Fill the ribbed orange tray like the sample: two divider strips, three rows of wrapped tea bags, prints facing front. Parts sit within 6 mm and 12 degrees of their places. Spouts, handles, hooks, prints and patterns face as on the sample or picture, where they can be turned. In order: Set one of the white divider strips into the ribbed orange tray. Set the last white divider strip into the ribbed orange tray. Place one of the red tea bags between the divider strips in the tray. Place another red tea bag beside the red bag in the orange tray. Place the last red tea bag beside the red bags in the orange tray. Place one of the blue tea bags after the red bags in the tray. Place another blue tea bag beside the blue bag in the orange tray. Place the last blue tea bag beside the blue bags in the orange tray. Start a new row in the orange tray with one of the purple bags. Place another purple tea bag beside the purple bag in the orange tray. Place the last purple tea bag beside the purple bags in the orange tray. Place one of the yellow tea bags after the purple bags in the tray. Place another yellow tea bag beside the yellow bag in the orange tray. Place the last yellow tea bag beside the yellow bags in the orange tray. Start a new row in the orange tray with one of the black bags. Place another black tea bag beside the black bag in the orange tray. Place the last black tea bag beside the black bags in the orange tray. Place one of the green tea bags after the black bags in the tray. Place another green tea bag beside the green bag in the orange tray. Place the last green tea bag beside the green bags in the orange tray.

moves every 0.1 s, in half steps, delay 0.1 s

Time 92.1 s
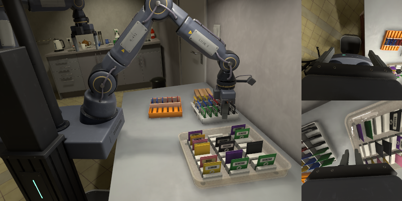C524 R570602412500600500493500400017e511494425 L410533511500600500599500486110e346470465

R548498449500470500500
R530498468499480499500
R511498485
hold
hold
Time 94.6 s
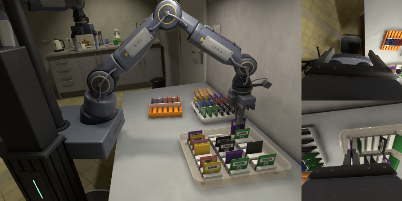C524 R577599405501600500507500400004e513498422 L410533511500600500599500486110e346470465

R480430539500522500500
R468468563501534501500e468464519
R460490575501538501500e471470522
R459498576500538500500e472476524
R459500574500538500500
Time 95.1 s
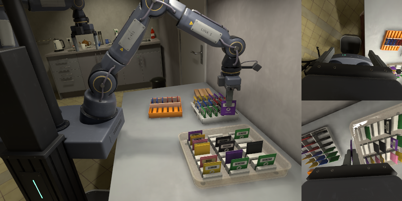C524 R570590421500600500479500402004e504488428 L410533511500600500599500486110e346470465

R459500576500540500500
R461500573500540500500
R461500573500540500500
R460500572501540501500
R457500575501540501500
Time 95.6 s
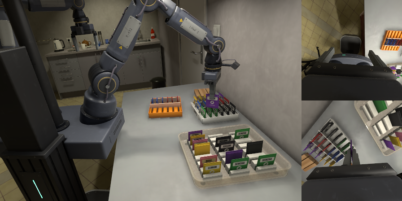C524 R560591442500600500445500417004e498484434 L410533511500600500599500486110e346470465

R459500576500540500500
R460500575500540500500
R459500576501540499500
R459500574500540500500
R460500575501540501500
